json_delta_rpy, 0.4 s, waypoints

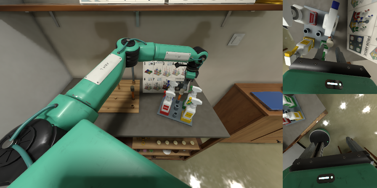R 452 -368 1293, 0 0 -100, 0 -100 0, 110. L 707 19 1062, 0 1 -100, 99 17 0, 40. Base. Head 29 46. Camera 126 37 1487, 61 34 -72, 49 -87 0

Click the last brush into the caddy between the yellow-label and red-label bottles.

{"right": {"position": {"x": -0.1, "y": 0.1, "z": 0.0}, "rotation": {"roll": 0.0, "pitch": 0.1, "yaw": 0.0}}, "left": {"position": {"x": -28.3, "y": 66.3, "z": 53.1}, "rotation": {"roll": 0.0, "pitch": 0.1, "yaw": -5.7}, "grip": 0.43}, "base": {"forward": 0.1, "left": 0.0, "turn_left": 0.0}}
